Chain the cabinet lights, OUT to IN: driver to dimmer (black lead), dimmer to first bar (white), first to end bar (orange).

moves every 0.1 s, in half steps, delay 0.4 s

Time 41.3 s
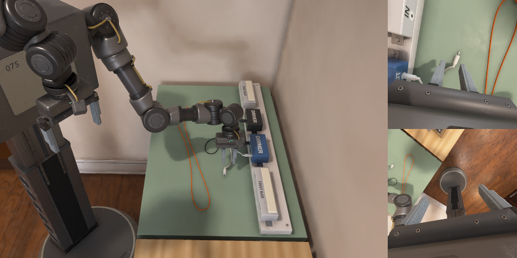C543 R437639392500600500438500422110e380539372 L543760477500597474400500499030e470706486

hold
L500524500
L500548500501496502500
L499558503
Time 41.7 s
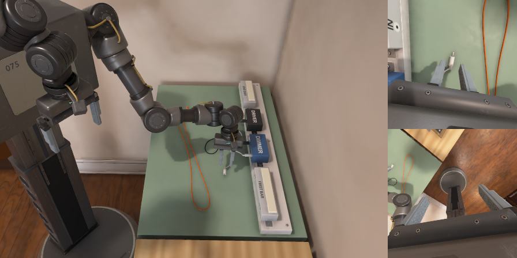C543 R437639392500600500438500422110e380539372 L541761476497596474401500513030e471705485

L501548502
L501528502
L500510500
hold
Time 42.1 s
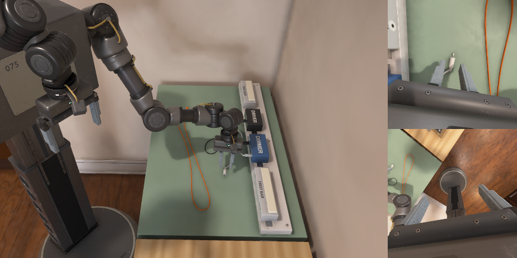C543 R437639392500600500438500422110e380539372 L541765476497597474401500512030e471706489

hold
L500500500500500500470
hold
hold
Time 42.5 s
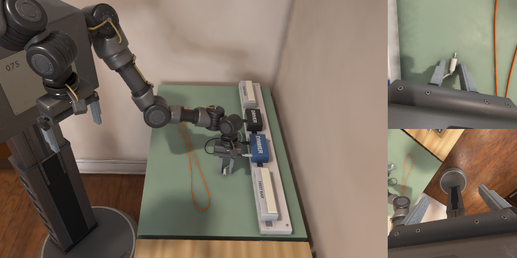C543 R437639393500600500438500422110e380539372 L541772476496597474401499511030e471707494

L500500500
hold
hold
hold
